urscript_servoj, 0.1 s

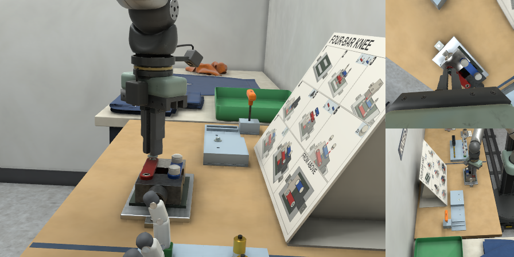R joints 120 41 75 118 -48 60 -160, 234 -385 72, 0 -1 -100, -65 -76 0, 8. Torso joints 405. Camera -444 -470 282, 97 3 -25, 4 -100 4
servoj([2.0997, 0.7215, 1.3095, 2.0607, -0.8369, 1.0390, -2.8000])
rq_move(237)
set_torso([0.405])

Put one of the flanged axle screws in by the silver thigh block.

servoj([2.0846, 0.7012, 1.2804, 2.0618, -0.8172, 1.0179, -2.7069])
rq_move(255)
